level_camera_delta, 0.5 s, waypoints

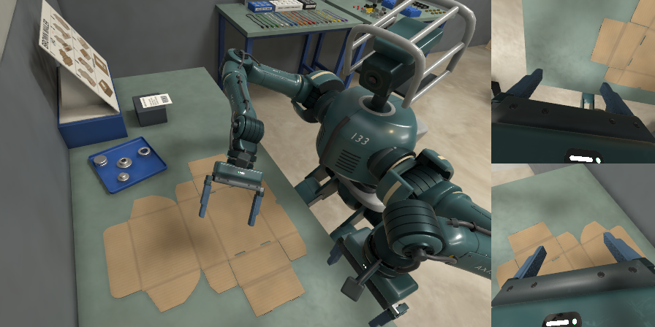R 5 543 362, -17 68 -71, -96 -29 -4, 110. L 245 505 192, 0 100 0, -42 0 91, 110. Base. Camera 717, 6 71 70, 100 -9 0

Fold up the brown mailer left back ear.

R472541579539569453500 L500500500 B500500500
